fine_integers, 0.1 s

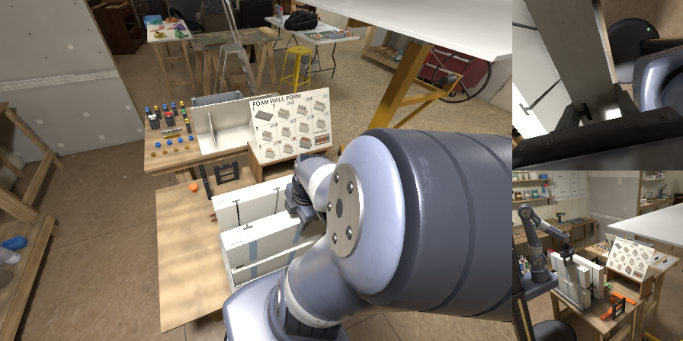R 266 -101 365, 1 0 -100, -100 -2 -1, 52. Base. Head -20 47. Camera 15 125 920, 64 -24 -73, -35 -94 0
26587,-10054,36550,-22377,21993,-73,5170,0,0,0,-3555,8188

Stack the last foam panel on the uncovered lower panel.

26586,-10154,34433,-22207,22242,-132,5060,-17,2,-1,-3555,8188
